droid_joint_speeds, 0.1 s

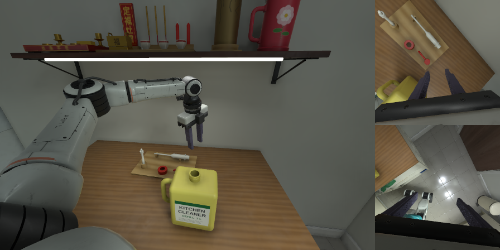R joints -23 135 49 100 -47 97 -140, 386 -270 1152, 0 0 -100, 0 -100 0, 128. L joints 125 61 -122 85 100 -82 112, 527 434 997, 18 6 -98, 98 3 18, 50. Torso joints 328. Base. Head 47 25. Camera 133 67 1330, 62 66 -42, 73 -69 0

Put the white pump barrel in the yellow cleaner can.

[0.00, 0.00, 0.00, 0.00, 0.00, 0.00, 0.00, 0.00, -0.29, 0.03, -0.04, -0.36, -0.13, 0.30, 0.40, 0.61, 0.000, 0.000, 0.000, 0.00, 0.00, 0.00]
